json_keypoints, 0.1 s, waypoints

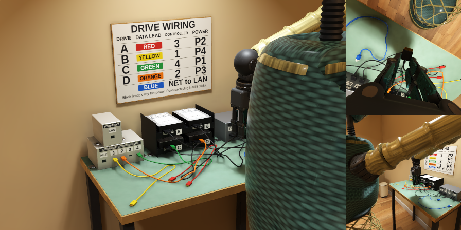R 508 -173 145, 7 2 -100, -8 100 1, 23. Base. Camera -493 692 619, 82 -49 -30, -52 -85 -3
{"arm": {"points": [500.1, -175.0, 265.1, 510.2, -193.9, 145.1, 506.6, -151.5, 145.7]}, "base": [0.0, 0.0, 0.000]}

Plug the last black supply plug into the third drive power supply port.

{"arm": {"points": [509.3, -185.4, 269.7, 516.1, -201.8, 149.9, 519.6, -169.2, 150.2]}, "base": [0.1, 0.1, 0.000]}
